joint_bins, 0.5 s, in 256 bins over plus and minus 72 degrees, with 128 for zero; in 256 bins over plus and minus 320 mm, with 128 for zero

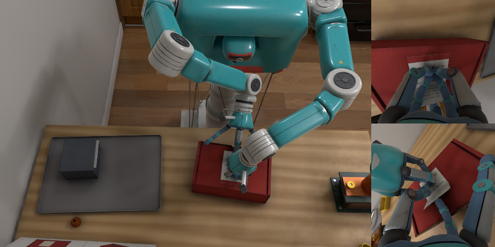R joints 114 17 -106 111 -125 84 135, 463 -8 938, 79 -11 -61, -60 8 -79, 16, tips 0 -15 123, 96 0 108, 0 15 123, -96 0 108. L joints 91 20 -77 61 -79 77 5, 525 -18 911, -5 -23 -97, 61 -78 15, 4, tips 0 10 123, 7 0 121, 0 -8 121, -10 0 123. Torso joints 404. Base. Camera 944 -151 1899, -51 -2 -86, -3 100 0

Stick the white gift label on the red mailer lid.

129 127 130 133 130 133 132 33 128 128 128 128 128 128 128 128 128 128 128 128 128 128 128 128 128 128 128 21 128 128 128 129 128 129 128 127 129 128 128 128 128 128 128 128
